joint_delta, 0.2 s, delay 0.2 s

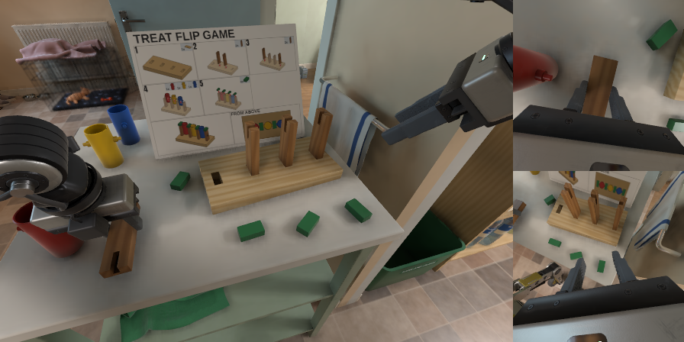R joints 70 77 -39 128 -82 82 5, 393 -239 207, 47 37 -80, 71 -70 8, 49. L joints 78 60 -79 133 -110 91 84, 375 207 39, 28 3 -96, 20 -98 3, 39. Torso joints 346. Base. Camera 123 -7 377, 74 -6 -67, -9 -100 0

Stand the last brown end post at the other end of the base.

R570306484510482549340497 L521440588339756481497489 B500500500
